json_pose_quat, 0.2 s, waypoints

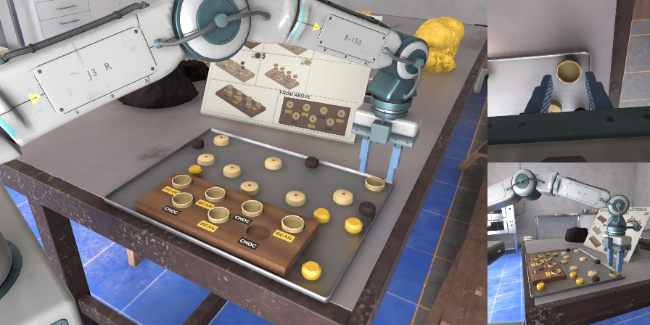R 746 -158 46, -1 0 -100, 30 -95 0, 43. Base. Camera 107 -513 477, 55 65 -52, 76 -65 0
{"arm": {"position": [0.746, -0.158, 0.046], "rotation": [0.001, -0.988, -0.153, 0.004], "gripper": 0.043}, "base": [0.000, 0.000, 0.000]}

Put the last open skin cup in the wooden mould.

{"arm": {"position": [0.747, -0.158, 0.046], "rotation": [0.000, -0.988, -0.153, 0.001]}}
